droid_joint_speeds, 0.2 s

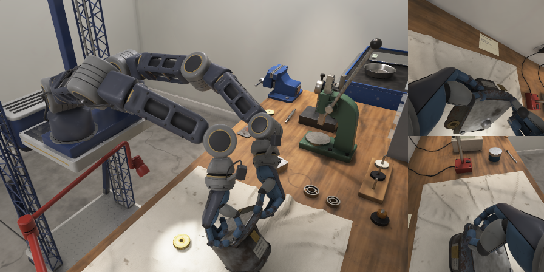R joints 22 62 41 60 107 -64 -9, 915 -263 147, 71 1 -71, -46 -76 -46, 6, tips 15 26 90, 15 53 92, 6 36 60, -8 33 53. L joints 4 77 51 42 -8 37 59, 926 -161 154, -6 -96 -28, -74 -14 66, 0, tips 12 -34 104, 17 -45 104, 2 -45 105, -10 -45 102. Torso joints 626. Camera 1123 -674 704, -48 70 -54, 83 56 -1

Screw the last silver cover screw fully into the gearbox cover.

[-0.05, -0.33, -0.47, 1.02, -1.53, 0.63, -0.07, 0.93, 0.000, 0.000, 0.000, 0.000, 0.000, 0.000, 0.000, 0.000, 0.007, 0.000, 0.000, 0.005, 0.00, -0.01, 0.00, 0.00, 0.00, 0.01, 0.01, 1.00, 0.000, 0.000, 0.000, 0.000, 0.000, 0.000, 0.000, 0.000, 0.000, 0.000, 0.000, 0.000, -0.006]
